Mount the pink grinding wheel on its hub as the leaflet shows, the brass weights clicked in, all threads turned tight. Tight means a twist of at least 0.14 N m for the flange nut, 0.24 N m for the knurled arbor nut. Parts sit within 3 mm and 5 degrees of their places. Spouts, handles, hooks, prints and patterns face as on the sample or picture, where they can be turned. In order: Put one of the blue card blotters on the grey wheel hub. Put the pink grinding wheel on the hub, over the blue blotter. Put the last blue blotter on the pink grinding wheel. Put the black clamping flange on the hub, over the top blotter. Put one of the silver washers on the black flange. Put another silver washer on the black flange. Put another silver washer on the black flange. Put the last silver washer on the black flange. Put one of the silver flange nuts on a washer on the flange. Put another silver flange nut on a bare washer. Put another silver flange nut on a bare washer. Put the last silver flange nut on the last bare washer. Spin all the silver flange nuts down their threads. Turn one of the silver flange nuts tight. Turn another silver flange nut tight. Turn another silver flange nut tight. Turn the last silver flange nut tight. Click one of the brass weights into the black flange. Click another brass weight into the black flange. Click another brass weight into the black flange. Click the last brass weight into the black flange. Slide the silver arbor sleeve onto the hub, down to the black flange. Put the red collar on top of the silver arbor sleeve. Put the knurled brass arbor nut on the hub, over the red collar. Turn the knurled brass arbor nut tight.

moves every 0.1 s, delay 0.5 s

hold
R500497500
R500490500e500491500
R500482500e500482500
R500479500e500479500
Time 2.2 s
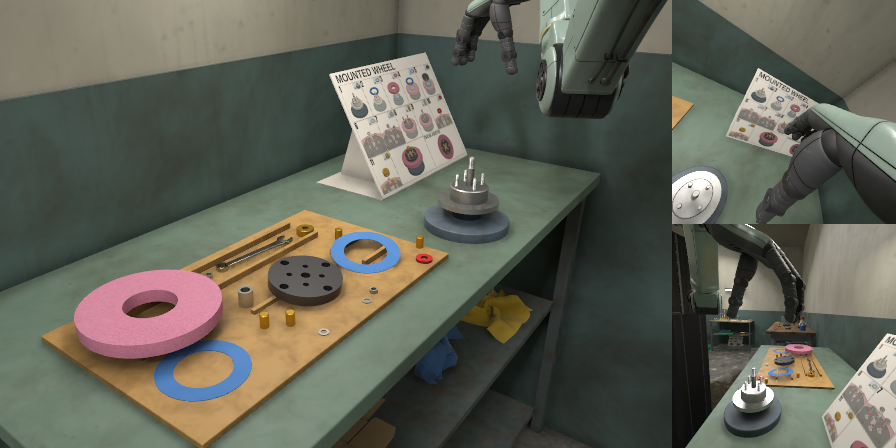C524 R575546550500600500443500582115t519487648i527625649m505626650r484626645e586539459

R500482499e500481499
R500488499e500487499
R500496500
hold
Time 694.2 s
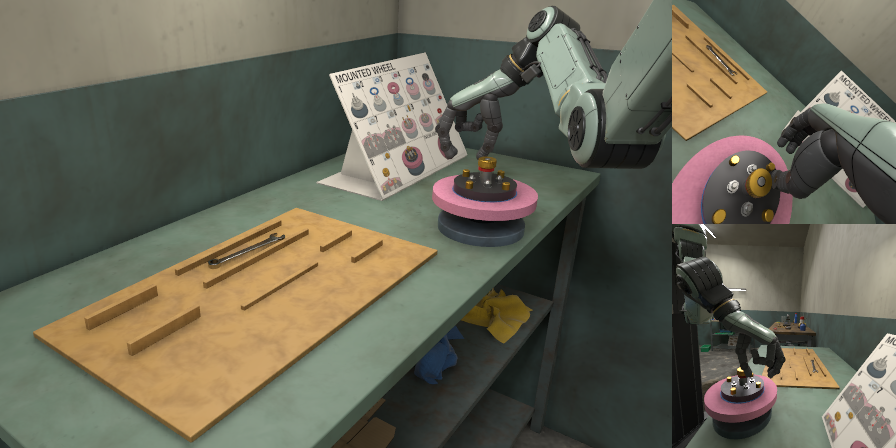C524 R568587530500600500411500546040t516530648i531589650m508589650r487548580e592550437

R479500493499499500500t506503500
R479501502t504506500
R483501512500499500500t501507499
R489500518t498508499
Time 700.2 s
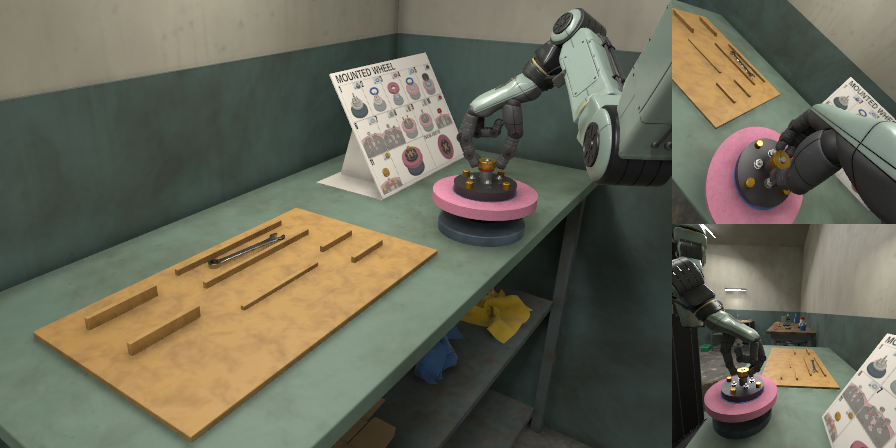C524 R574587521499600500407499538028t519532649i531580650m508579650r487548580e596554432

R499500501500526499500r500500496
R499499501500537499500m500492497
R499499500500540500500t503521494i498492498m500492497r500500497
R499500501501540500500t504524493i498490497m500489496r500501497
R500499501501539500500t506525492i498490497r500501497
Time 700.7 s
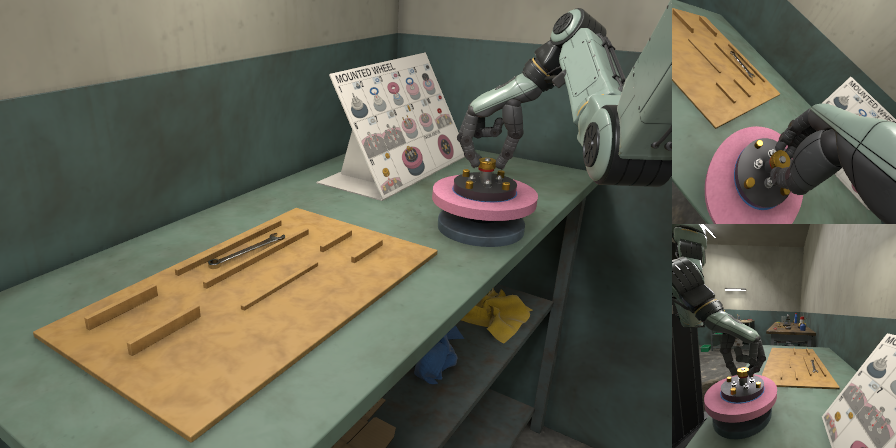C524 R574587521500600500408500540025t520534648i531578650m508578650r487548576e596554432

R500499501500538499500t508525492r500501497
R500499501500537499500t510525492r500501497
R500499501501535499500t512525492m499488495
R499499501501522500500
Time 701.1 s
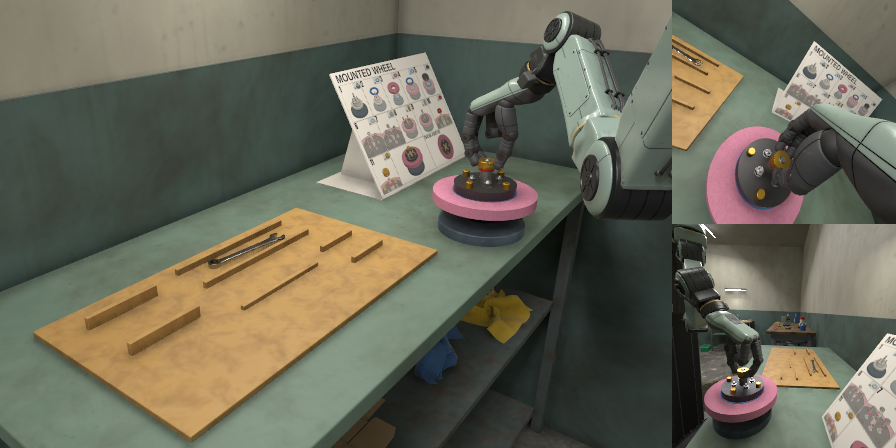C524 R574587521500600499442501582024t516534648i531577649m508577649r487548573e592562422

R498499500500508500500t514525493i497489497m500492497r499502499
hold
Rt516525492i497488496
hold
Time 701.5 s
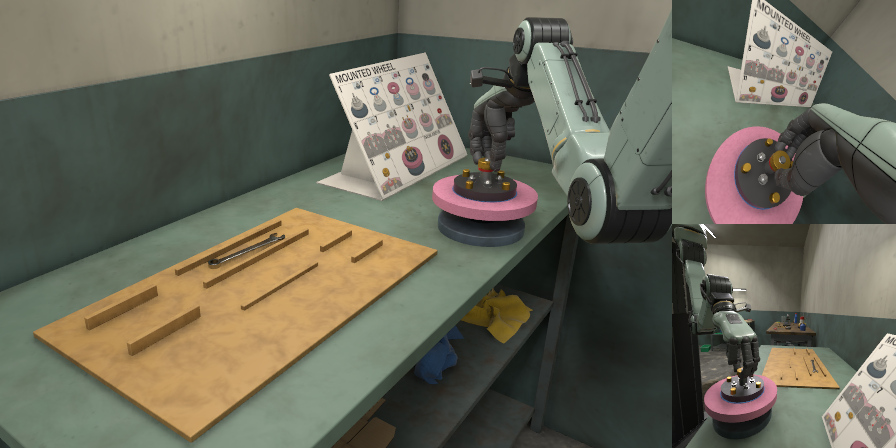C524 R574587521500600500496500600022t513535648i531577649m508576649r487550569e586566414

Rt517525492
hold
Rt518525492
R499500500500500500500
Rt519525492i497487496
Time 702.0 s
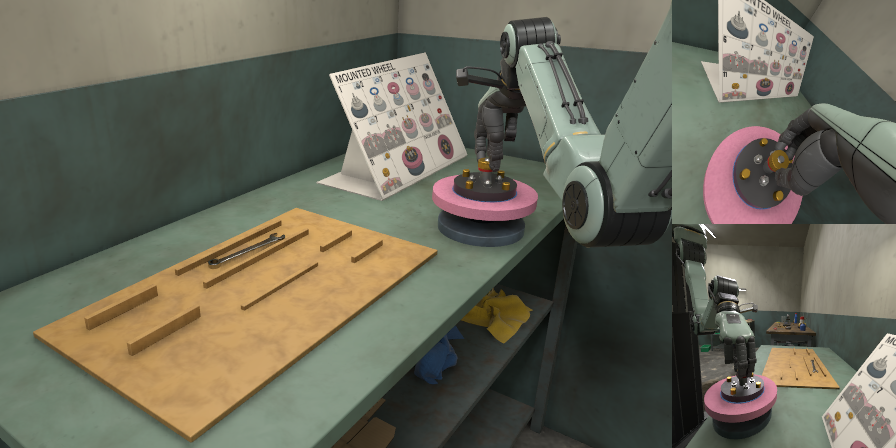C524 R575587521500600500509500600021t512535648i531578650m508575649r486552567e584566413

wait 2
Rt517523493i497487496m499493497
R498500500t508510498i499494499m500497499
Rt499500500i501499500m500502501
Rt498499500i501500500
Rm500504501
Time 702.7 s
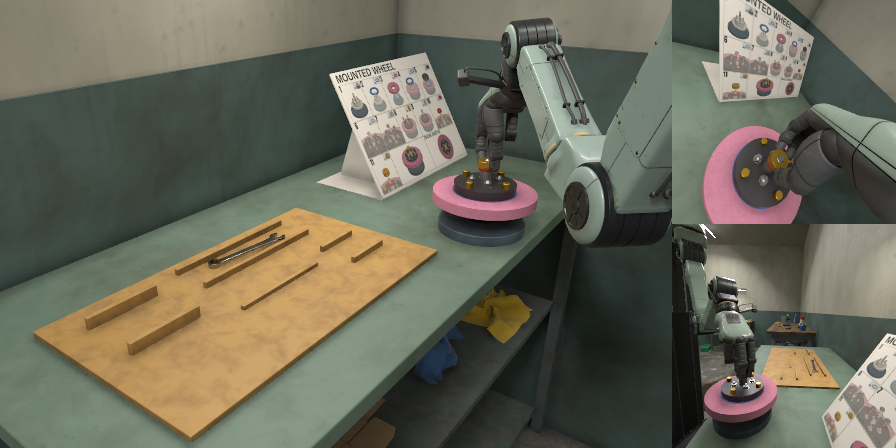C524 R575587521500600501508499600022t514535648i531578650m508575649r486552567e584567413

Rt500499500i500501500
Rt501499500i500502500m500503500
Rt502495500i500506500m500507500r500499502
Rt505490500i500509500m501512500r500498506
